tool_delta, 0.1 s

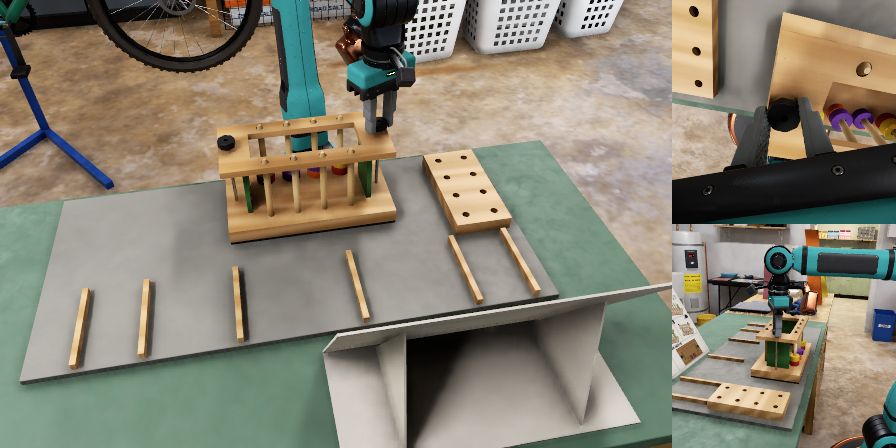R 70 564 841, 0 100 0, -82 0 -58, 29. Camera 749, -1 70 72, 100 1 0

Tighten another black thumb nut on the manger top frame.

R500500501500500501471
